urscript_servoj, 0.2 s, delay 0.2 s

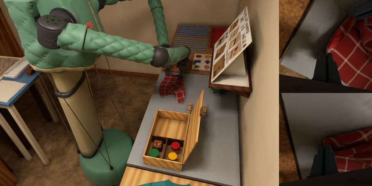R joints 67 -17 -115 59 85 -65 -112, 611 390 34, -10 0 -99, 21 -98 -2, 2. L joints 68 65 -120 116 -134 50 -89, 510 390 34, 10 0 -100, 34 -94 4, 2. Torso joints 933. Base. Camera 800 -1072 1129, -27 71 -65, 96 28 -10
servoj([1.1744, -0.2936, -2.0044, 1.0272, 1.4880, -1.1305, -1.9510]) # right
rq_move(249) # right
servoj([1.1897, 1.1406, -2.0945, 2.0250, -2.3395, 0.8748, -1.5539]) # left
rq_move(250) # left
set_torso([0.933])
set_base([0.000, 0.000, 0.0000])

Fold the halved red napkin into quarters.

servoj([1.1477, -0.3056, -1.9937, 0.9915, 1.4649, -1.1313, -1.9662]) # right
rq_move(243) # right
servoj([1.1786, 1.1370, -2.0978, 2.0045, -2.3471, 0.8576, -1.5561]) # left
rq_move(245) # left
